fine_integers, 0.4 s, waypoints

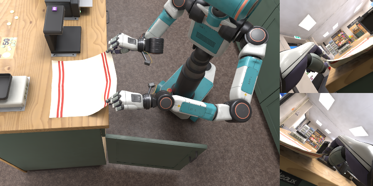R 512 -290 932, 52 -60 -61, 40 -46 79, 0, tips 16 42 121, 21 55 121, 5 36 100, -9 29 92, -21 31 87. L 707 -98 928, 54 -55 -64, -45 46 -77, 0, tips 18 -47 119, 22 -60 122, 5 -29 74, -8 -26 70, -18 -29 63. Camera 999 206 1769, -43 -25 -87, -64 76 9
51222,-29004,93152,21162,7818,3884,0,1612,4238,12143,2137,5540,12099,548,3614,9962,-917,2948,9182,-2108,3051,8662,70680,-9781,92782,-9809,23941,-11201,0,1773,-4698,11876,2229,-5988,12232,489,-2910,7425,-773,-2636,6988,-1751,-2932,6321

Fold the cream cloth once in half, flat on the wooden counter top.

51383,-28732,97579,21112,7780,3886,0,1437,5843,11440,2038,4834,11848,589,3207,9619,-886,2942,9174,-2185,3066,8700,70763,-9405,97057,-9803,23852,-11415,0,1780,-5149,11735,2104,-5357,12044,516,-2885,7430,-799,-2617,6905,-1668,-2903,6486
